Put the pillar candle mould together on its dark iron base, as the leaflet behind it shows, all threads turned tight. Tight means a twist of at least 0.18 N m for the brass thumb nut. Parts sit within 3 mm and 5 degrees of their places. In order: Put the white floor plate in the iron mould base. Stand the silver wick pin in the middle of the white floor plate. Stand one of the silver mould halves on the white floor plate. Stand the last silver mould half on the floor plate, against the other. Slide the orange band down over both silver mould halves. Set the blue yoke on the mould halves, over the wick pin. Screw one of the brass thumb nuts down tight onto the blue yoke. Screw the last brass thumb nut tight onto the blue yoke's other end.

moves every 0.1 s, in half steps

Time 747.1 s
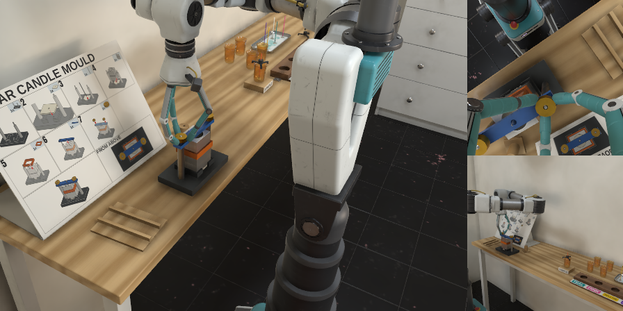C536 R481644464500600500401500514022t500483699i516508699m486509699e520581542

R499498497500642500500
R499498497500642500500
R499498497500642500500
R499498497500642500500
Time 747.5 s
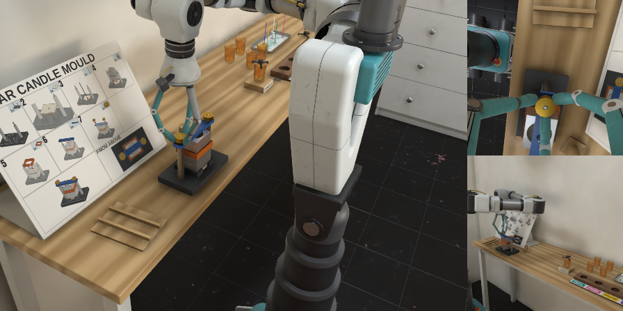C536 R481644464500600500435501576022t500482699i515508699m485509699e520582542

R501498498500642500500e507498503
R501498498502642501500m512491495
R501498498502642501500
R501498498500642500500
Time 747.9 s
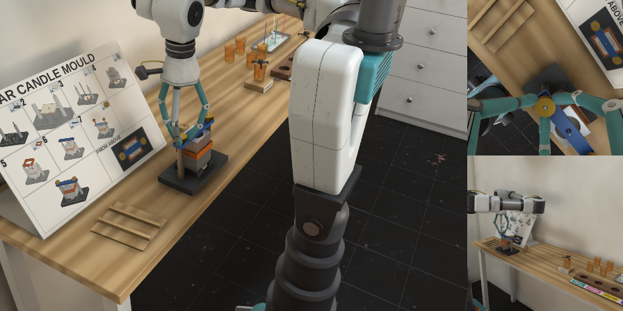C536 R481644464500600500522500597022t500482699i515508699m485508699e520582542

R501498498500642500500t500508498i490496497m511493497
R501498498500642500500
R501498498501642498500m511493496
R501498498500642500500t500509497i490495497e504500502
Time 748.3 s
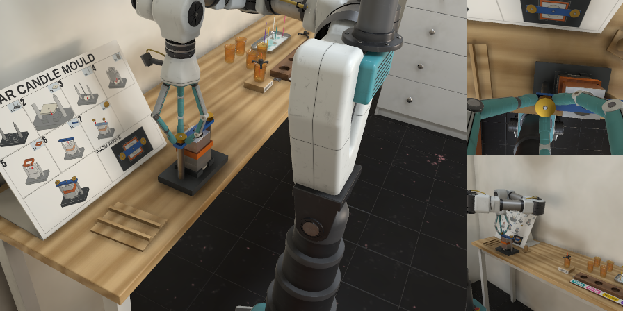C536 R481644464500600500587500549022t500482699i515509699m485508699e520583542

R501498498500642500500
R501498498500642500500
R501498498500642500500
R501498498501642498500
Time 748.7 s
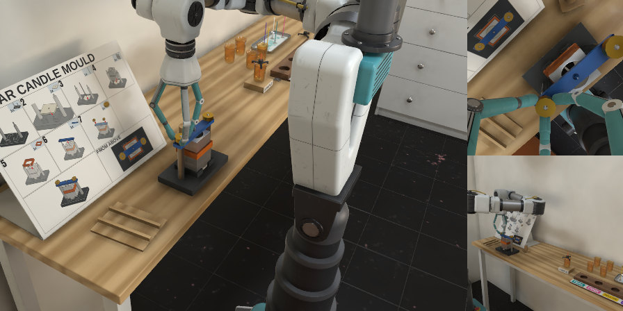C536 R481644464500600500595500469022t500483699i515509699m485508699e520583543

R502498496501642498500
R502498496501642498500i489494496m512492495
R502498496500642500500
R502498496502642501500e505500504
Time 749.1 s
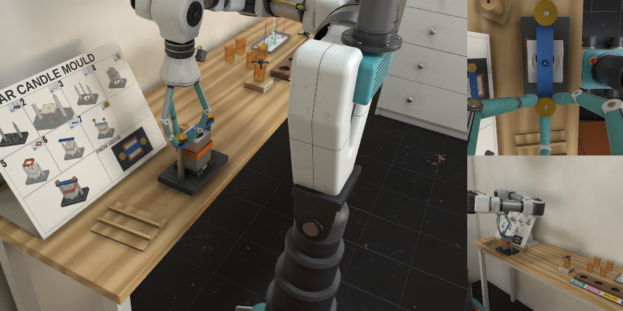C536 R481644464500600500551500414022t500483699i516508699m485508699e520585542

R502498496502642501500
R502498496500616500500
R502498496500572500500
hold
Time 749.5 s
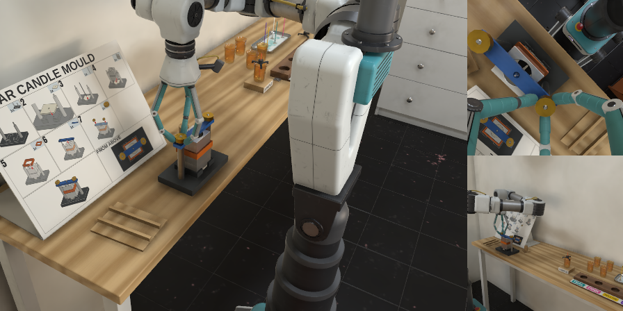C536 R481644464500600500474500404022t500482699i516508699m485508699e520585542

hold
R499498497500502500500
hold
R501498498500498500500t500507498i491496497m508494497
R502498496500488500500t500502499i497499499m503498499
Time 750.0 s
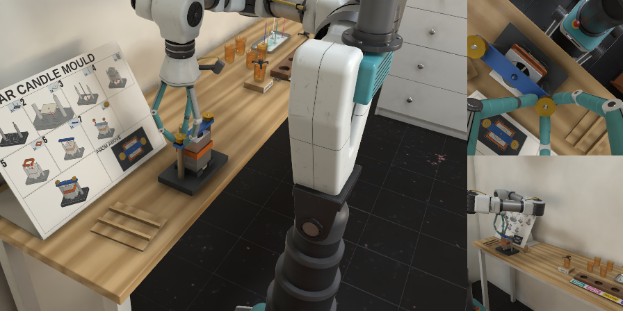C536 R481644464500600500470500405022t500482699i516508699m485508699e520585542

R502498496500472500500t500499500i501500500m499500500
R502498496500432500500t500499500i501500500m499501500
R502498496500394500500t500498500i502500500m499501500
R501498498500364500500t500498500i502501500m499502500
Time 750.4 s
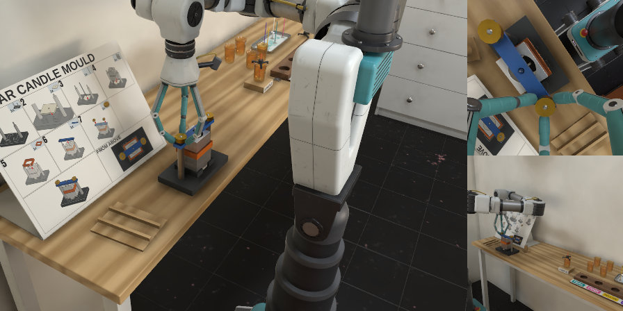C536 R481644464500600500502500400026t500481699i517509699m483509699e520585542

R501498498500354500500t500497500i503501500m498502500
R501498498502352501500i502502500m497502500e505490504
R499498497502352501500t500498500
R500498496500350500500i501501500
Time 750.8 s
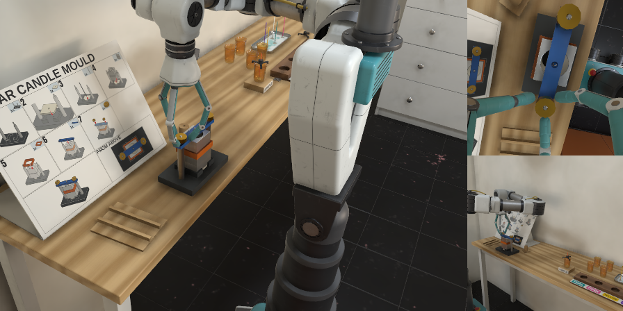C536 R481644464500600500569500428032t500478699i520511699m480511699e520584542

R500496496500350500500i501501500
R501498498500350500500
R501498498499350502500
R501498498500350500500
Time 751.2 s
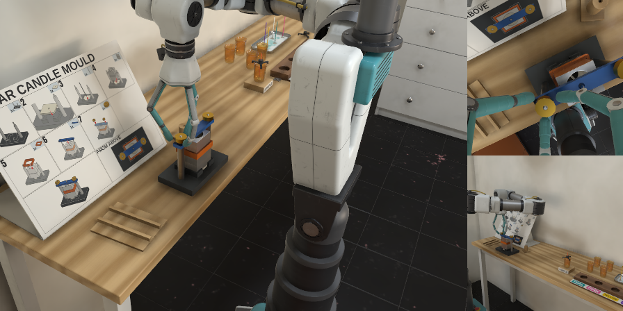C536 R481644464500600500598500518034t500477699i521512699m480511699e520583542

R502498496500350500500e506492505
R502498496500352500500
R502498496500352500500
R501498498500352500500
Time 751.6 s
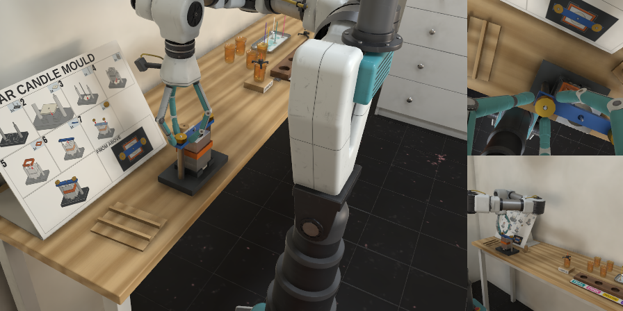C536 R481644464500600500549500587034t500477699i521512699m480511699e520582542

R501498498500350500500
R501498498500350500500
R502498496500350500500
R502498496500350500500
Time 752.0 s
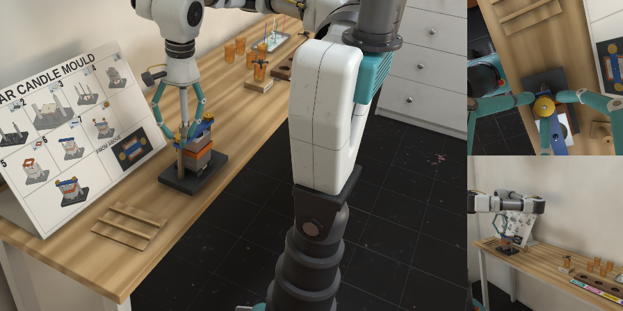C536 R481644464500600500475500597034t500477699i521512699m480511699e520582543

R500498496500350500500e505494504
R499498497500350500500
R499498497500358500500
R501498498500400500500
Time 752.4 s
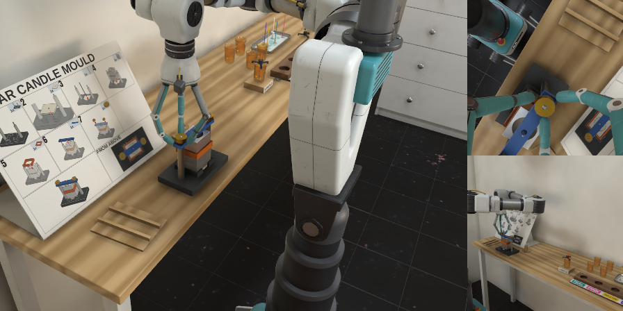C536 R481644464500600500406500534034t500477699i521512699m480511699e520581543

R501498498500446500500
hold
hold
hold
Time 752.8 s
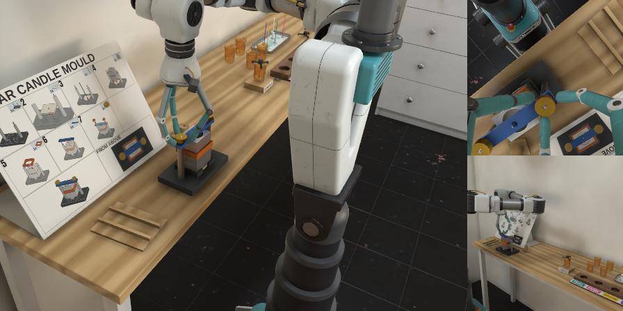C536 R481644464500600500401500511034t500477699i521512699m480511699e520581543

hold
Rt500504500i495497500m505498500
Rt500510500i490495500m509495500
Rt500500501i499499500m501499500
Rt500504499i494497498m506496498
Rt500509496i488493494m513493494
